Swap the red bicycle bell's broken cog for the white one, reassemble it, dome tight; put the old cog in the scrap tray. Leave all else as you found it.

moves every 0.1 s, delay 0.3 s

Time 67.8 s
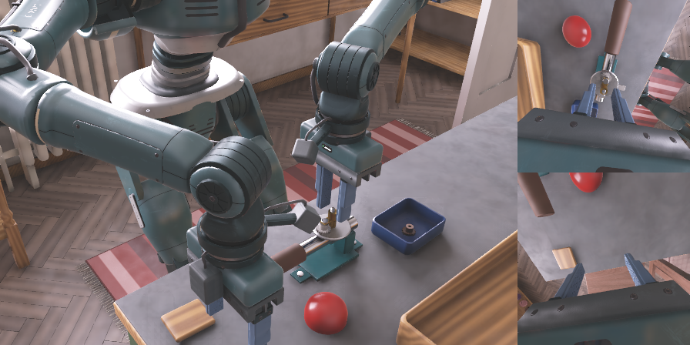C535 R491628353500600500562500421073e424565388 L523623402500600499439501579030e556553468

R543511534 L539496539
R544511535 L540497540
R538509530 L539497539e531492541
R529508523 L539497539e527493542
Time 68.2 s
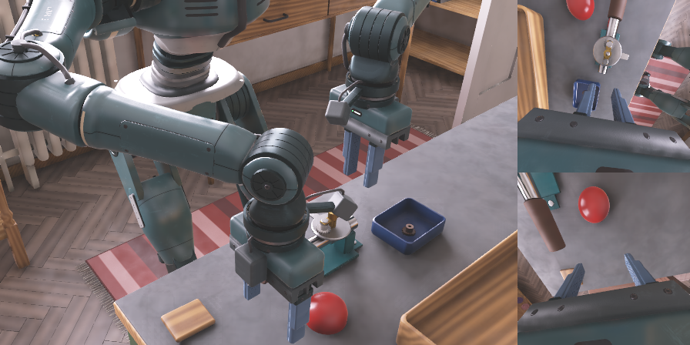C535 R504632363500600500562500421073e431567388 L536617415500600499439501579030e569547478

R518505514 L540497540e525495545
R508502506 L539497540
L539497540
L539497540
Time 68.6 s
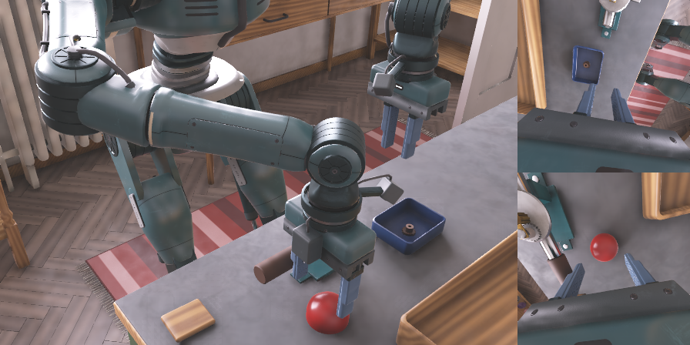C535 R519635375500600500562500421073e445570391 L553615432500600499439500579030e583544496

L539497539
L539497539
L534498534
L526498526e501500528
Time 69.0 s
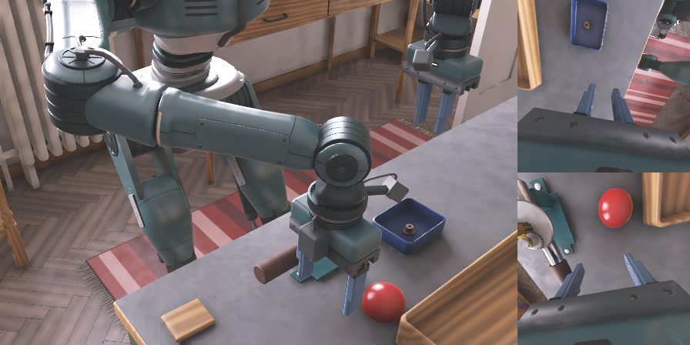C535 R520635375500600500562500421073e446570391 L570614449500600499439500579030e592545517

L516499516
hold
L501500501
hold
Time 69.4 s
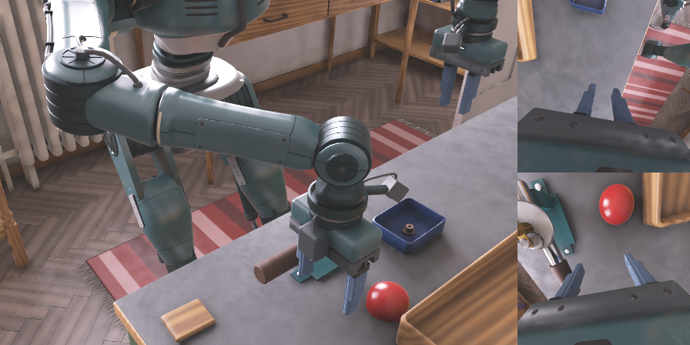C535 R520635376500600500562500421073e446570391 L583613462500600499439500579030e595546535

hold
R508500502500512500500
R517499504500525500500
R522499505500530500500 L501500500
